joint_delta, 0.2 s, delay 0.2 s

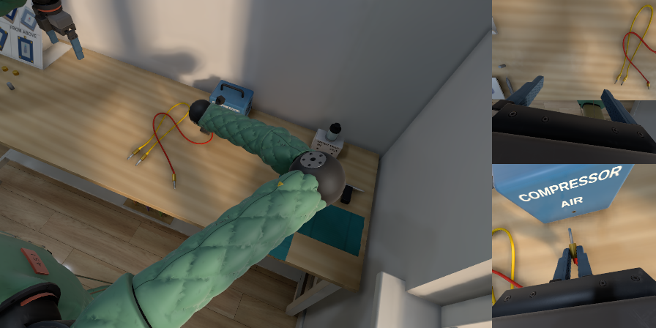R joints 100 22 -119 100 -118 53 -101, 843 35 36, 47 11 -87, 23 -97 0, 13. L joints 67 72 -46 117 94 -113 44, 628 463 306, 0 0 -100, 0 -100 0, 110. Torso joints 623. Base. Camera 211 -423 952, 51 24 -82, 56 -82 11

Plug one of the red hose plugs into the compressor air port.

R500503500497502497494487
